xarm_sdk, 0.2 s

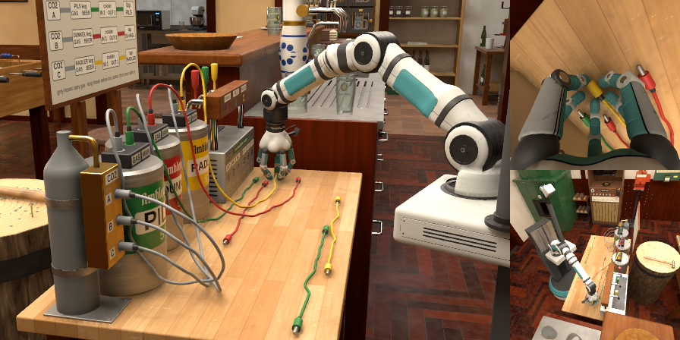R 730 -191 19, 6 -11 -99, -42 90 -13, 35, tips 0 -27 147, 23 -8 147, 15 21 147, -14 19 147, -24 -8 147. Base. Camera -281 1355 547, 56 -79 -27, -82 -58 0
arm.set_servo_cartesian([729.7, -191.2, 19.4, -172.7, 0.3, -154.7])
arm.set_gripper_position(190)
arm.move_thumb(0.0, -27.3, 147.3)
arm.move_index(23.0, -7.5, 146.6)
arm.move_middle(15.5, 20.9, 146.9)
arm.move_ring(-14.0, 19.3, 146.7)
arm.move_little(-24.3, -7.9, 146.7)
base.move(0.0, 0.0, 0.0)

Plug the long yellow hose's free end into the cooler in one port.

arm.set_servo_cartesian([728.4, -190.2, 14.6, -172.4, -0.2, -154.7])
arm.set_gripper_position(90)
arm.move_thumb(0.0, -21.0, 145.9)
arm.move_index(19.9, -6.6, 145.6)
arm.move_middle(11.9, 16.8, 145.9)
arm.move_ring(-12.2, 16.5, 145.6)
arm.move_little(-19.3, -5.9, 145.7)
